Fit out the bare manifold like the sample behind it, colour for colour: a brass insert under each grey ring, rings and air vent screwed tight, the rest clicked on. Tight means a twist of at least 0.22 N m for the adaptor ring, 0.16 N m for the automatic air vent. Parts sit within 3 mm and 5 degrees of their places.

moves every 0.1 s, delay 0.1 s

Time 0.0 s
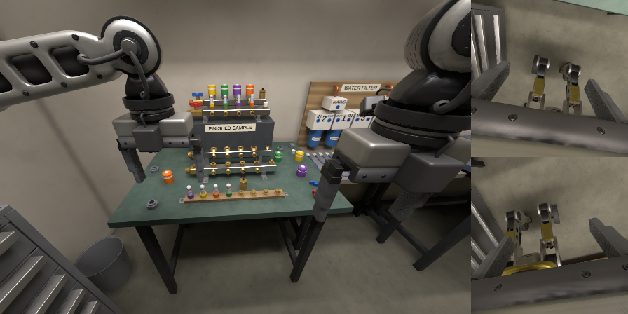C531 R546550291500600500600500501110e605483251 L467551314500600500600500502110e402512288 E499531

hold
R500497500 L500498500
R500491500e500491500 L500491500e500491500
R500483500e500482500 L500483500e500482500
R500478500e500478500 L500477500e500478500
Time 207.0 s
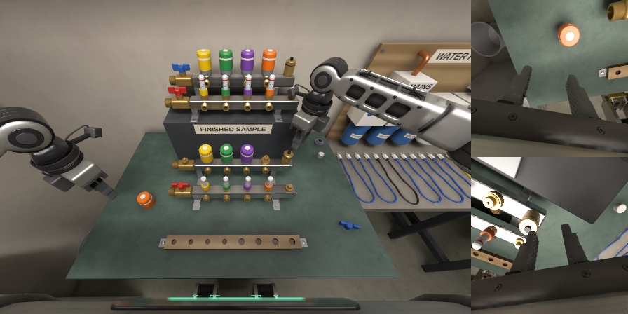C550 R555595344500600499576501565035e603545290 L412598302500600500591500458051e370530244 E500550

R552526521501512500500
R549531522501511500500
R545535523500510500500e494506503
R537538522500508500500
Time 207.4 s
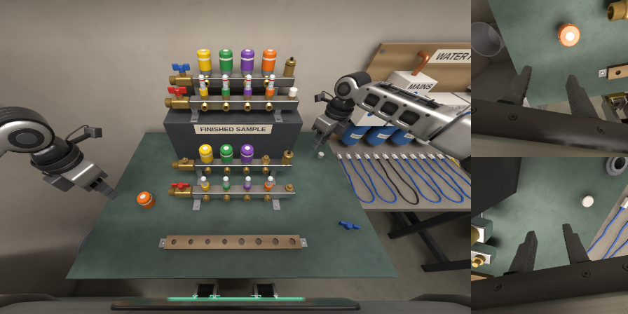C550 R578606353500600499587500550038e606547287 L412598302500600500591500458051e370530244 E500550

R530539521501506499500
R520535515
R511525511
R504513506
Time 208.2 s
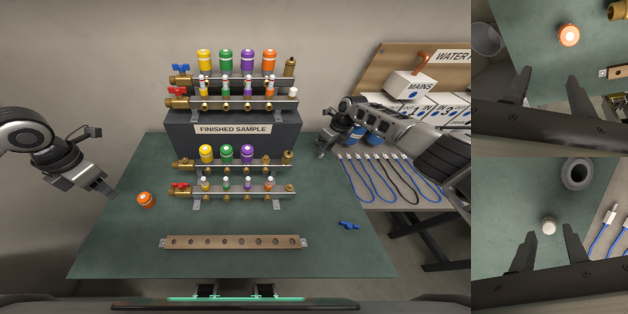C550 R593626363500600500591500542038e596553293 L412598302500600500591500458051e370530244 E500550

R499507501
R498513501
R499515501
R500512501
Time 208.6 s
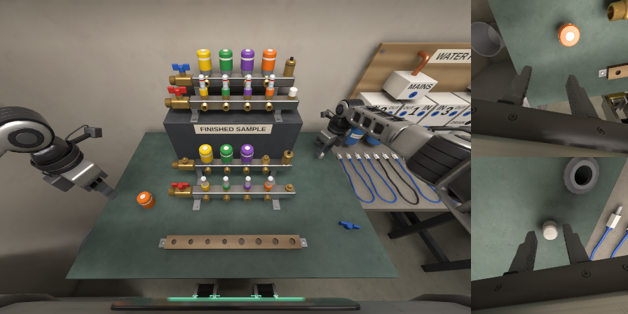C550 R593629363500600500591500542038e594554293 L412598302500600500591500458051e370530244 E500550

R500508500
R500503500500500500462
hold
hold
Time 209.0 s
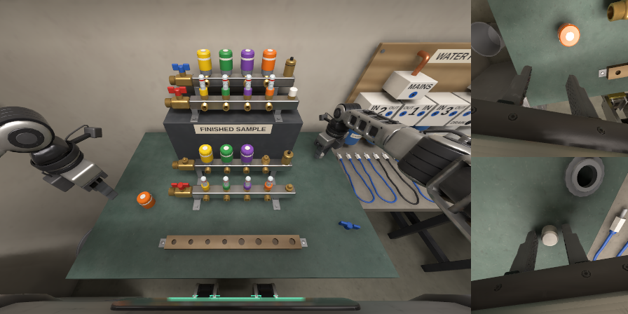C550 R593632363500600500591500542022e591556294 L412598302500600500591500458051e370530244 E500550

hold
R499499500
R496491496
R491483491
R482479481
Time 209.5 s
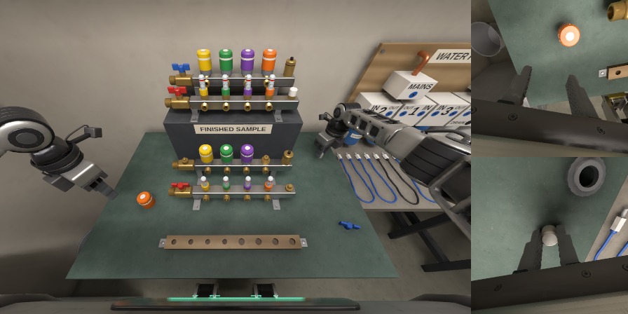C550 R592630363500600500591500542022e593555293 L412598302500600500591500458051e370530244 E500550

R473478473
R466479466e527491479
R462480462
R460481460
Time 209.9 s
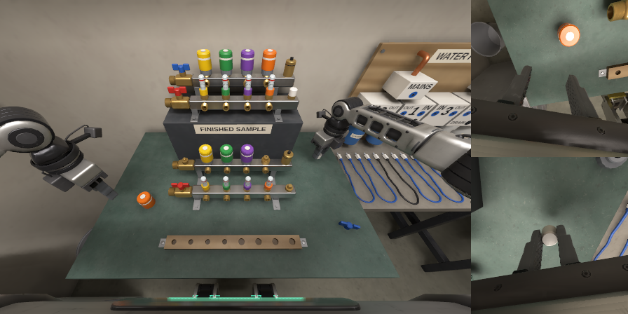C550 R581621352501600501591499542022e605552285 L412598302500600500591500458051e370530244 E500550

R458482459
R458484459
R458486459
R460489460
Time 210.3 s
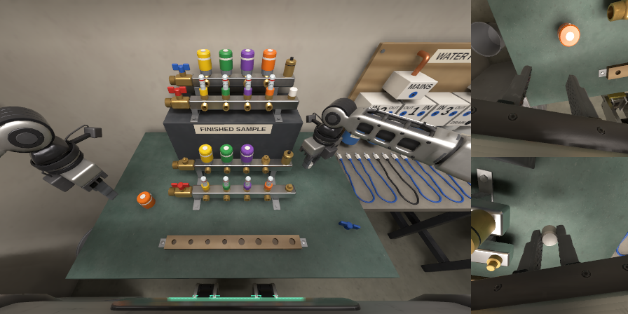C550 R563613334501600501591499542022e610551280 L412598302500600500591500458051e370530244 E500550

R462492463
R469496471e495503505
R478501479e495502505
R488502488
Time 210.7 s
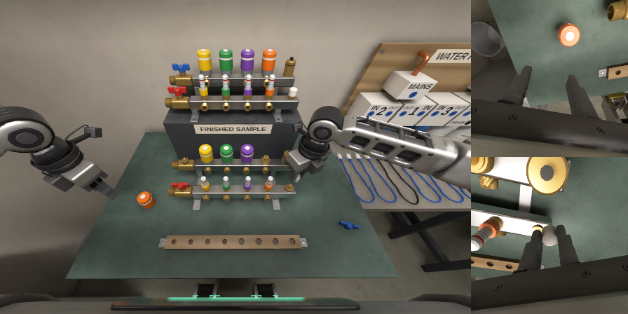C550 R548609319501600500591499542022e609552281 L412598302500600500591500458051e370530244 E500550

hold
hold
hold
R500504500
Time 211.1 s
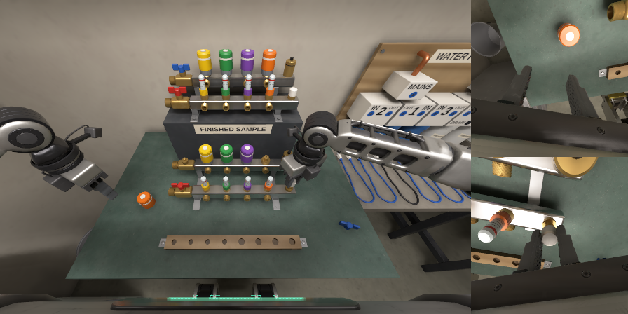C550 R545610316500600500591500542022e608553282 L412598302500600500591500458051e370530244 E500550

R500509499500500501500
R500513499
R500514500
R499513500
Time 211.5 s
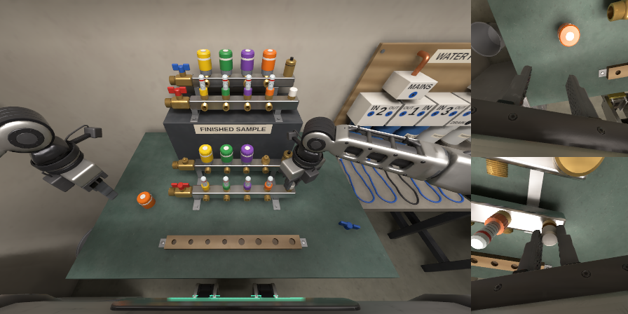C550 R545614315499600500591501542022e608554281 L412598302500600500591500458051e370530244 E500550

R500512500
R500514500500500500500
hold
R500509500
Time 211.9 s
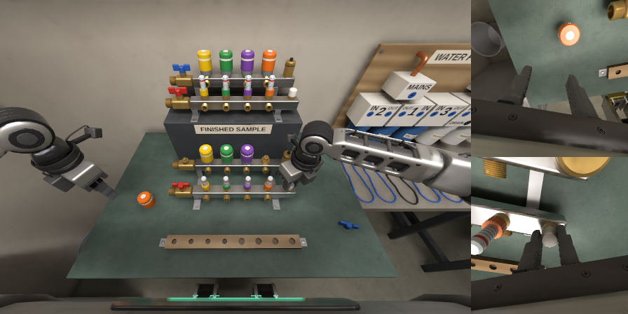C550 R545616316500600501591500542022e608555281 L412598302500600500591500458051e370530245 E500550

R500503499
R500500499
R500497499
hold
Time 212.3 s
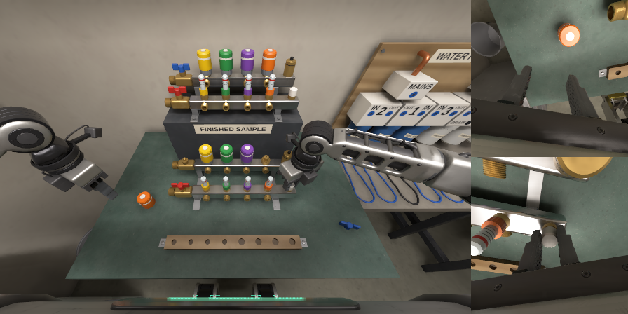C550 R544615315500600500591500542022e608555281 L412598302500600500591500458051e370530244 E500550

R500498500
R500499500
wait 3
R500501500500500500511
hold
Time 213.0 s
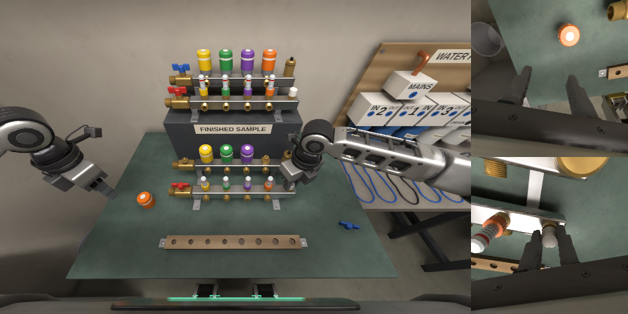C550 R544615315500600500591500542022e608555281 L412598302500600500591500458051e370530244 E500550

hold
hold
R500498500
R500486500
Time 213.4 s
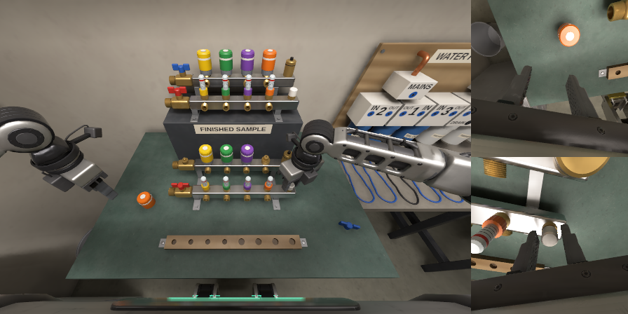C550 R545615315500600500591500542033e608555281 L412598302500600500591500458051e370530244 E500550

R500476500500500500474
R500482499
hold
hold
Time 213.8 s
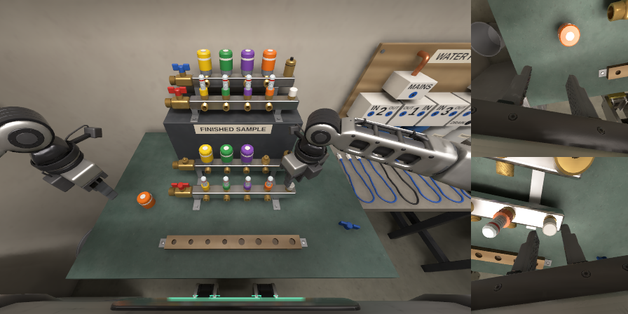C550 R545608315500600500591500542033e609553281 L412598302500600500591500458051e370530244 E500550

hold
R500500500
hold
R500504501
R500509501
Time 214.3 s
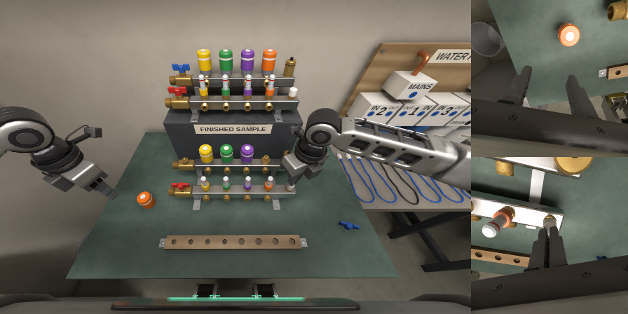C550 R545608315500600500591500542003e609553281 L412598302500600500591500458051e370530244 E500550

R500512500
R500512500
R500512500
R500517500
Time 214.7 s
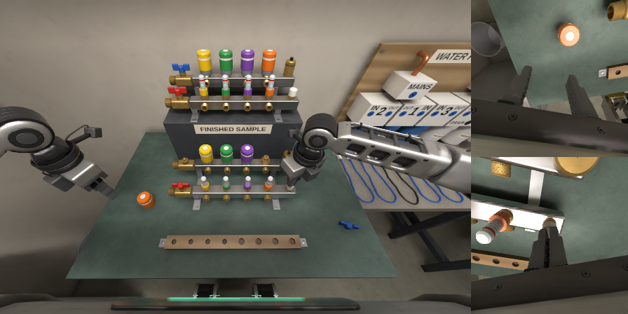C550 R545611316500600500591500542003e608554281 L412598302500600500591500458051e370530245 E500550

R500519500
hold
R500513499
R500506499
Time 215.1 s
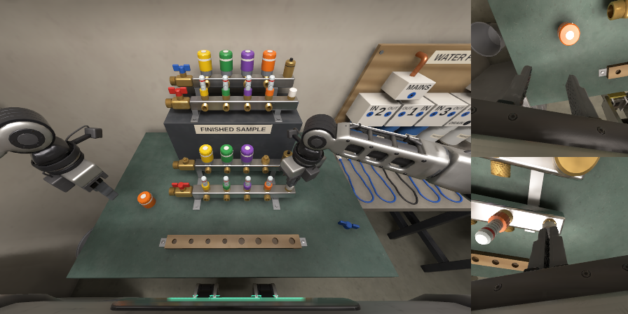C550 R545611316500600501591500542003e608554282 L412598302500600500591500458051e371530245 E500550

R500505499
hold
hold
hold
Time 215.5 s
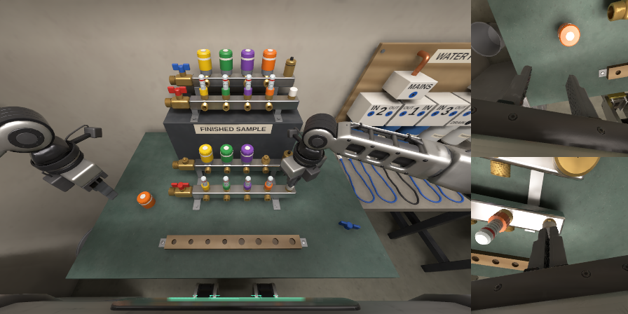C550 R545611316500600500591500542003e608554281 L412598302500600500591500458051e370530245 E500550

R500499500
R500495500500500500530
R500494500
hold
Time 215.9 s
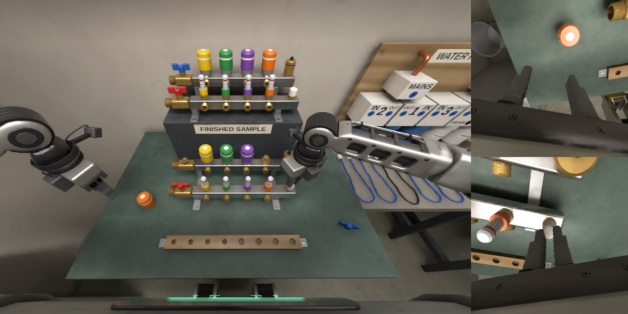C550 R545610315500600500591500542027e608554281 L412598302500600500591500458051e370530244 E500550

hold
R500501500
R500505500
R500510500
R500513500
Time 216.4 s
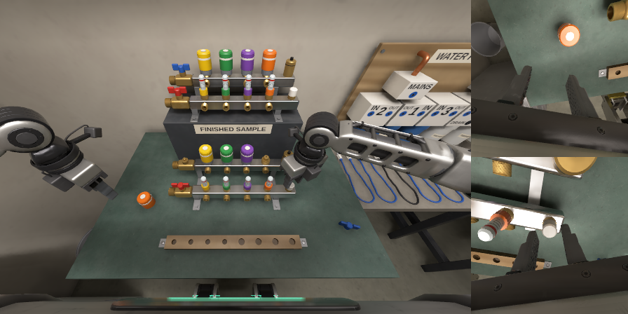C550 R545610315500600500591500542033e608554281 L412598302500600500591500458051e370530244 E500550

R500512500
R500508500
R499503500500500500467
hold
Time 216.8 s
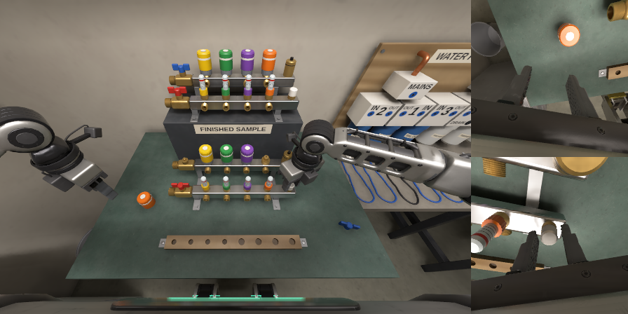C550 R545615315500600500591500542033e608556280 L412598302500600500591500458051e370530244 E500550

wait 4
R500499500
hold
hold
hold
R500500500500500500510
hold
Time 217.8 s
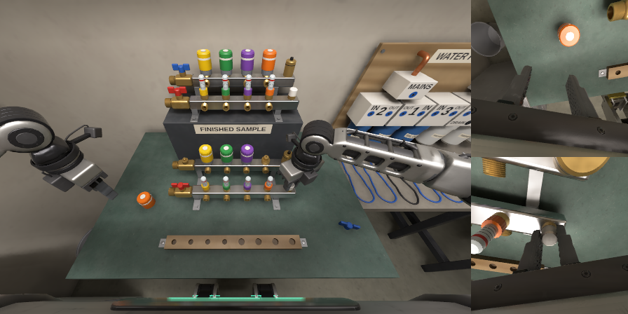C550 R545615315500600500591500542022e608556280 L412598302500600500591500458051e370530244 E500550

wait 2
R500499500
R501490500
R503480498500501500503e505488501
R514478491500503500500
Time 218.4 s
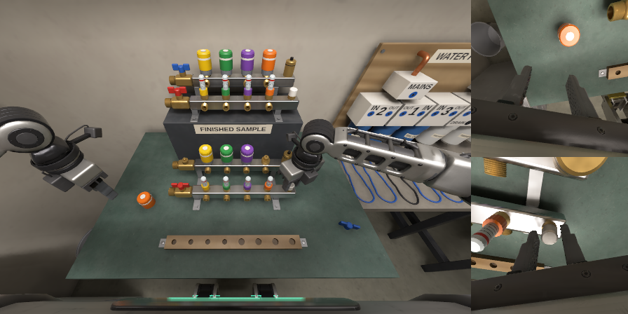C550 R545613315500600500591500542032e608555281 L412598302500600500591500458051e370530244 E500550

R528481482500504500504
R542485474500505500500
R550488468500506500504
R553490466499506500500
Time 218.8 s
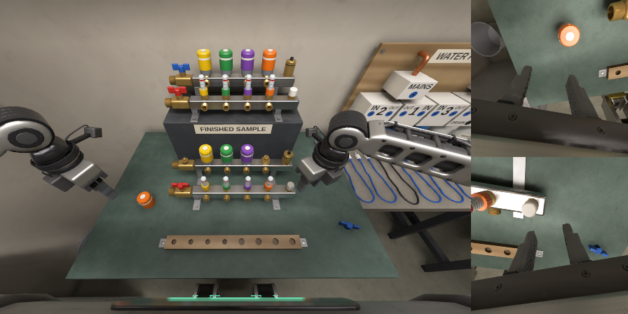C550 R556605308500600501593500537038e618547271 L412598302500600500591500458051e370530244 E500550

R554492466499506500503
R555493466500506500500
R555494465500506500503
R553495466499505500500
